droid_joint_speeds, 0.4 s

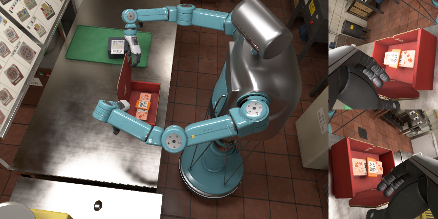R joints 79 28 -65 53 107 -88 -110, 574 -176 1049, 30 16 -94, -58 81 -5, 36, tips 15 21 124, 21 72 125, 4 73 126. L joints 74 20 -48 49 92 -95 -110, 578 149 1049, 29 -18 -94, 61 79 4, 36, tips 15 -21 125, 21 -72 125, 4 -72 125. Torso joints 383. Base. Camera 363 790 2115, 1 -54 -84, -100 -9 4

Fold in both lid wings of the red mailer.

[-0.01, 0.02, 0.00, 0.03, 0.00, 0.00, 0.00, 0.72, -0.001, 0.014, 0.001, 0.000, -0.017, 0.000, 0.000, -0.005, 0.000, -0.01, 0.02, 0.00, 0.03, 0.00, 0.00, 0.01, 0.75, -0.001, -0.013, -0.001, 0.000, 0.014, 0.000, 0.000, 0.018, 0.000, 0.000, 0.000, 0.000, 0.000]
